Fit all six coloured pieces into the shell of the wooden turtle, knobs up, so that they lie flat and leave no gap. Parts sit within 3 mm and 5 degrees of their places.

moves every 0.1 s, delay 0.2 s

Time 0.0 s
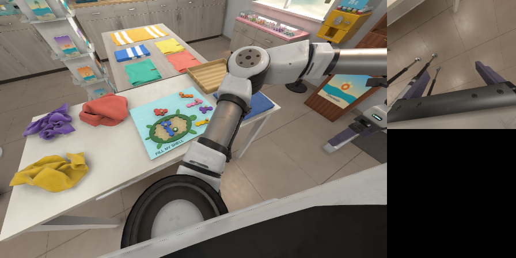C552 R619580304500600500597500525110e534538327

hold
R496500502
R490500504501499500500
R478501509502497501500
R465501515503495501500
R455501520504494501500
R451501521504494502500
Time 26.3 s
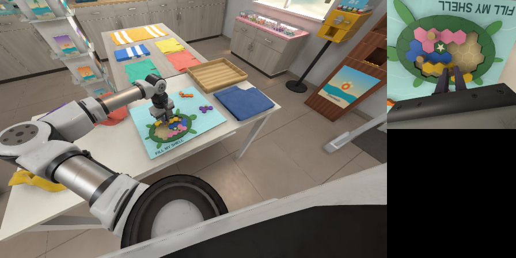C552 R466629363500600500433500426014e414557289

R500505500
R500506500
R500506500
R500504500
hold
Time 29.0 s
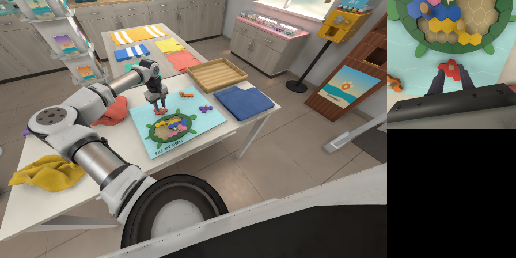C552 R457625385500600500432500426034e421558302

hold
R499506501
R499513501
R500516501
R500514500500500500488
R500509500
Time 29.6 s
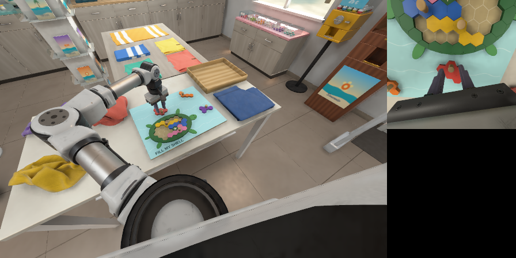C552 R456629385500600500433500426034e421559302

R500505500
R500502500
hold
R500500500500500500478
hold
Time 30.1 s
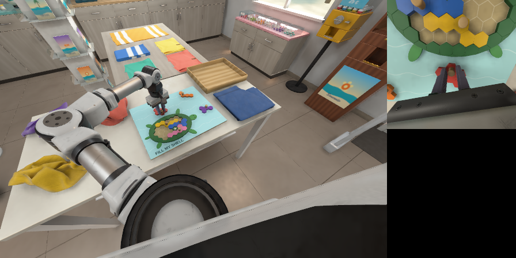C552 R456633385500600500432500426022e421561303

hold
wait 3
R500492500
R500484499500501500500
R500475497500505500500
R500472496500510500500
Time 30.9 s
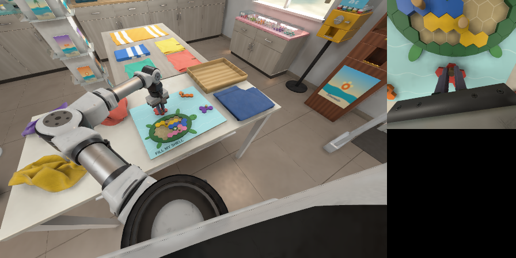C552 R456632385500600500433500426014e421561303

R499478492500520500500
R499487488500530500500
R498495486500536500500
R499499486500537500500
R499500485499537500500e493506489
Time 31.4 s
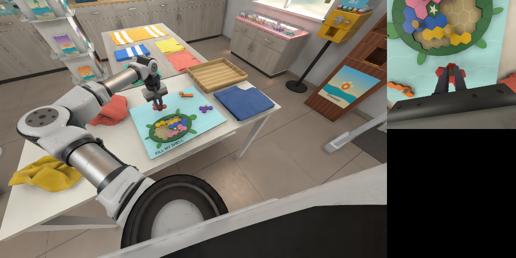C552 R456620382500600500415500448014e420556299

R499500485499537500500
R498501485500537500500
R499500486500537500500
R499500485500537500500
R499500485500538500500
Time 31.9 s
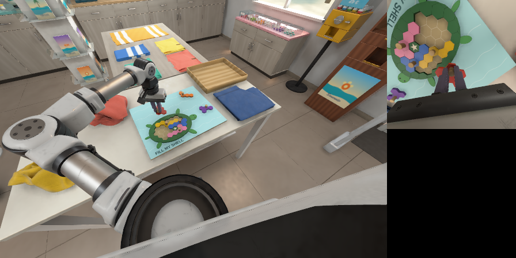C552 R455620374500600500401500513014e416558293

R498500485500538500500
R499500485499537500500
R499500485499537500500
R499500486500537500500
R499500486500537500500
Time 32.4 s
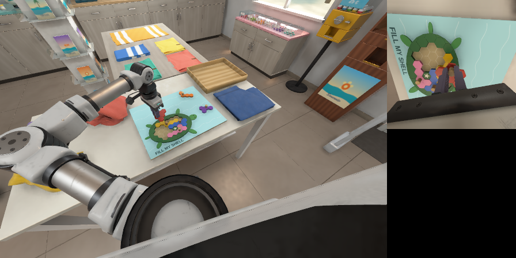C552 R455620366500600500432500573014e413559286

R499500485500537500500
R499500486500534500500
R499501488500530500500
R499508492499522500500
R499515495499514500500
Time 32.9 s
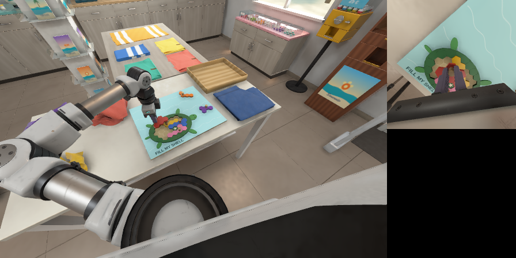C552 R454620359500600500491500600014e410560279

R500519498
R500518499
R500512500
R500507500501500500500
R500503500
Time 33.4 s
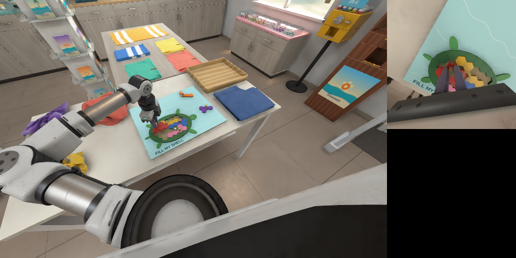C552 R454627356500600499514501599014e409564278

hold
hold
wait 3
R499501501
R499502501
R500504500
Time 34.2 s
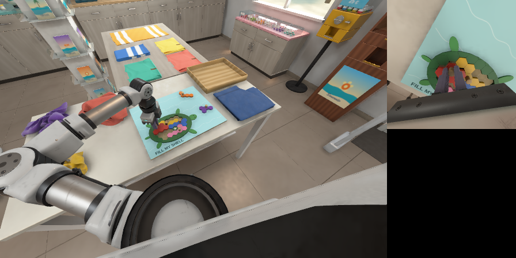C552 R454629356500600500514500599014e409565277

R500505500
R500506500
R500506500
R500506500
R500504500
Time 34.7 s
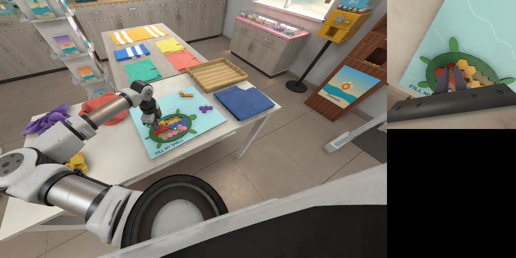C552 R453631356500600500514500599014e409566277

R500502500
hold
hold
R500501500500500500510
R500501500500500500511
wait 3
R500498500e500503500
